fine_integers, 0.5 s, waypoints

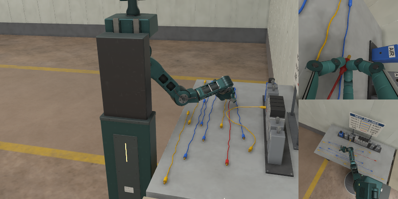R 513 -436 55, 72 -42 -55, -20 -89 42, 6, tips 0 -15 152, 4 2 147, -13 8 151. Base. Camera -1390 -496 874, 87 27 -40, 28 -96 -4
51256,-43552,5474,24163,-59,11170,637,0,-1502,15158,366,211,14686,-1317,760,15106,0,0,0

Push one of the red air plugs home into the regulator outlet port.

46919,-46750,10207,22723,-4338,9573,0,0,-573,14718,265,111,14682,-217,-40,14506,1,0,0
